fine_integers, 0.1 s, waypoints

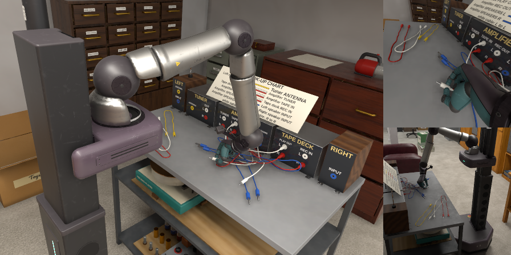R 486 -8 14, -28 29 -91, 71 71 1, 0, tips 17 35 106, 19 54 108, 6 43 65, -9 40 58, -21 40 52. Base. Camera -328 -666 697, 63 63 -46, 73 -68 6
48633,-834,1396,-10472,-25387,-2324,0,1743,3461,10607,1868,5430,10844,636,4337,6473,-940,3989,5780,-2101,3966,5232,0,0,0

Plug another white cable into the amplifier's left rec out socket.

47534,1587,3810,-10183,-24602,-2613,0,1949,5005,9760,2267,3828,9731,634,4474,6323,-1019,4118,5678,-2103,4064,5180,-5,0,-1
